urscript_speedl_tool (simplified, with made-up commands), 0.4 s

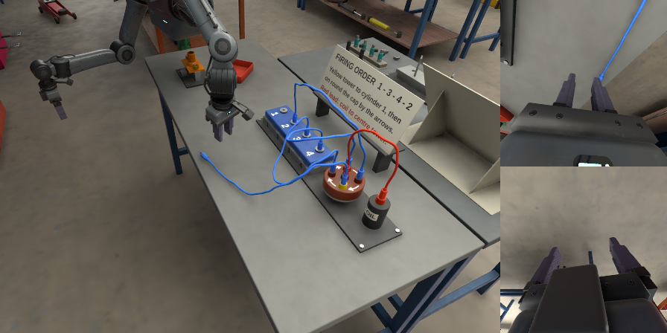R -886 880 1307, 0 100 0, -58 0 82, 94. L -87 648 837, -6 99 16, -69 8 -72, 32. Base. Camera 1553, 0 69 73, 100 0 0

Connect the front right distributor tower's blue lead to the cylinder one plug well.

right: speedl(in_tool([0.000, 0.000, 0.000, 0.00, 0.00, 0.00]), a=5)
right: rq_move(0)
left: speedl(in_tool([-0.063, 0.111, 0.044, -0.07, -0.76, 0.29]), a=5)
left: rq_move(168)
set_base([0.000, 0.000, 0.000])
